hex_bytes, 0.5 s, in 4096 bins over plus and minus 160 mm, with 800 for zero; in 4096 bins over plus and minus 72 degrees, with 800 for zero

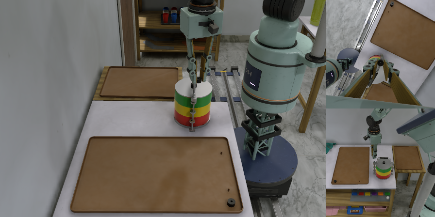R 126 604 1032, 1 100 -1, -95 1 -31, 23. Base. Camera 867, 0 59 81, 100 0 0

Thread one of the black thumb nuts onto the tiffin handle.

7E78408167FF7FF7EFEE5800800800
